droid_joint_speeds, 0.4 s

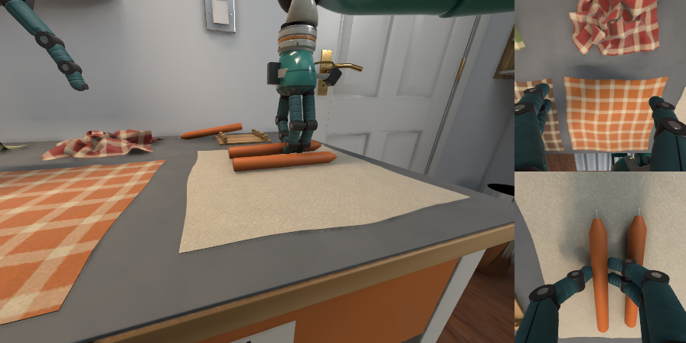R joints 108 64 -66 108 92 -93 -114, 502 -151 205, 0 0 -100, -100 -5 -1, 16, tips 0 -17 145, 12 16 146, -12 16 146. L joints 102 70 -42 98 -86 114 -37, 527 251 309, 0 0 -100, 0 -100 0, 126, tips 0 75 145, 12 -74 147, -12 -74 147. Torso joints 336. Base. Head -12 20. Camera 180 -20 275, 92 -20 -34, -21 -98 0

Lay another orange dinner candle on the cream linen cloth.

[-0.03, -0.01, -0.01, 0.01, -0.03, 0.03, 0.00, 0.99, 0.000, 0.000, 0.000, 0.000, 0.000, 0.000, 0.000, 0.000, 0.000, 0.00, 0.00, 0.00, 0.00, 0.00, 0.00, 0.00, 0.00, 0.000, 0.000, 0.000, 0.000, 0.000, 0.000, 0.000, 0.000, 0.000, 0.000, 0.000, 0.000, 0.000, 0.00, 0.00]
